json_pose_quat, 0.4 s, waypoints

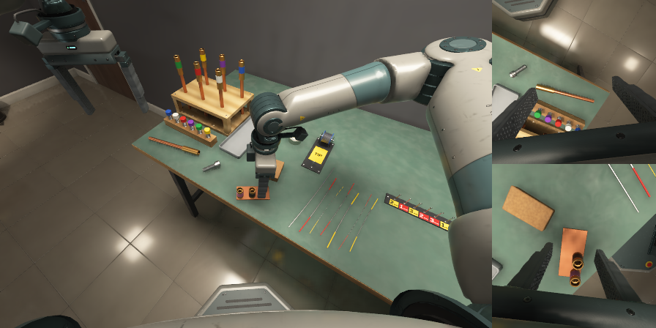R 462 -70 65, 0 0 -100, -100 7 0, 72. L 581 304 272, 0 0 -100, 0 100 0, 128. Camera 132 -3 579, 62 -4 -78, -6 -100 0
{"right": {"position": [0.462, -0.070, 0.065], "rotation": [0.001, 0.682, -0.731, 0.001], "gripper": 0.072}, "left": {"position": [0.581, 0.304, 0.272], "rotation": [0.001, 0.000, -1.000, 0.000], "gripper": 0.128}}

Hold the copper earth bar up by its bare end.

{"right": {"position": [0.462, -0.068, 0.063], "rotation": [0.000, 0.688, -0.725, -0.002]}, "left": {"rotation": [0.000, 0.000, -1.000, 0.000]}}
